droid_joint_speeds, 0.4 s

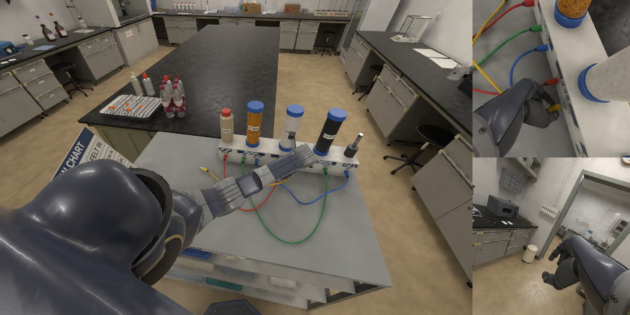R joints 81 15 -49 124 -62 -108 64, 198 -542 261, -11 -53 -84, -56 -66 50, 15, tips 15 26 124, 15 69 126, 7 43 74, -10 40 66, -22 39 59. L joints 8 49 -38 45 4 -77 160, 683 205 45, 69 -16 -70, 40 -73 56, 3, tips 15 -34 124, 16 -59 125, 7 -45 63, -10 -44 56, -22 -42 51. Torso joints 750. Base. Head 39 46. Camera 96 50 693, 54 44 -72, 63 -78 0

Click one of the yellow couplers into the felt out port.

[-0.01, 0.00, 0.00, -0.01, 0.00, -0.01, 0.00, 0.84, 0.000, 0.000, 0.000, 0.000, 0.000, 0.000, 0.000, 0.000, 0.000, 0.000, 0.000, 0.000, 0.000, 0.000, 0.000, -0.04, 0.08, 0.02, -0.16, 0.03, 0.07, -0.02, 1.00, 0.002, -0.025, -0.013, 0.006, 0.025, -0.012, 0.000, 0.000, 0.000, 0.000, 0.000, 0.000, 0.000, 0.000, 0.000, 0.000, 0.000, 0.000, 0.000, 0.00, 0.00]
